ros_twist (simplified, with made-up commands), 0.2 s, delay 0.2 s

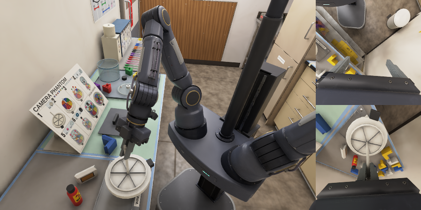R 444 -124 223, 46 9 -88, -20 98 0, 10. L 397 323 307, 0 0 -100, 0 100 0, 110. Base. Camera 615 226 758, -51 -58 -63, -77 64 4

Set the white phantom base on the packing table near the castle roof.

right_twist: {linear: {x: 0.003, y: 0.007, z: -0.001}, angular: {x: 0.00, y: 0.00, z: 0.00}}
right_gripper: {position: 0.000}
left_twist: {linear: {x: 0.003, y: 0.007, z: -0.003}, angular: {x: 0.00, y: 0.00, z: 0.00}}
left_gripper: {position: 0.110}
cmd_vel: {linear: {x: -0.057, y: -0.057}, angular: {z: 0.00}}
